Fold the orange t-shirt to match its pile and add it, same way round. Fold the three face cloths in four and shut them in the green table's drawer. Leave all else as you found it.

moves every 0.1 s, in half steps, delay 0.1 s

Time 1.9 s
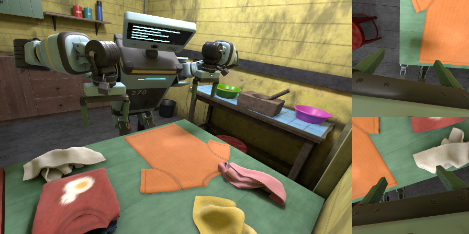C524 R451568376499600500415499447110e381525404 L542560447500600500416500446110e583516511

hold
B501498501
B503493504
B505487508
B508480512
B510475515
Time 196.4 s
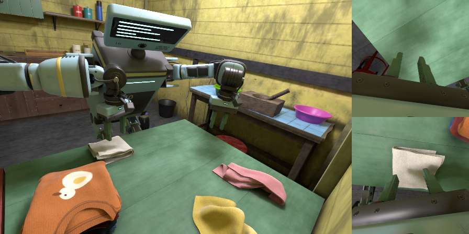C524 R456585385500600500454500411055e383534360 L555580412493600495400493499035e569528491

R525490495500476500500
R526488493500476500497
R528492494500476500500
R530492495500474500497
R531492496500476500500
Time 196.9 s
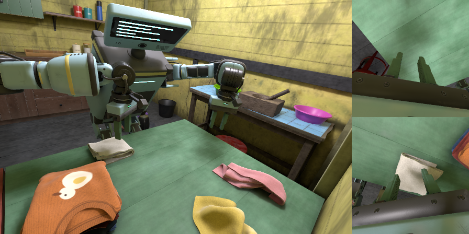C524 R464582383500600500476500403046e390533359 L555580412493600495400493499035e569528491

R534494495498476499497
R535494493498476499500
R537496494500476500497
R539496493500476500500
R540496491500476500497
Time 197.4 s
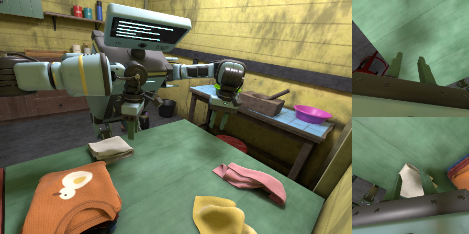C524 R474581381499600500501500400040e401532358 L555580412493600495400493499035e569528491

R539498493500478500500
R534500495498480499500
R527500496498484499500e521492504
R520500496500490500500
hold
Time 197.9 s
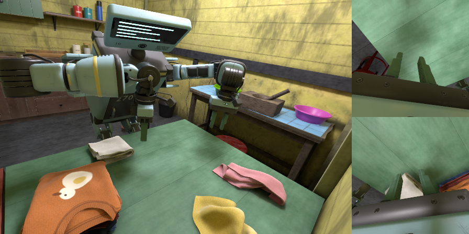C524 R482580380499600499517499402037e408532359 L555580412493600495400493499035e569528491

hold
R500500500
hold
B501500500
B509500500
B522500500
B530500500
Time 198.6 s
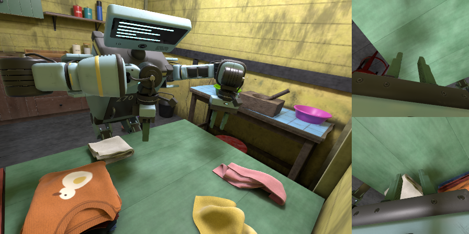C524 R484580379500600499518499402037e410531358 L555579411493600495400493499035e570529490

B528500500
B514500500
hold
hold
hold
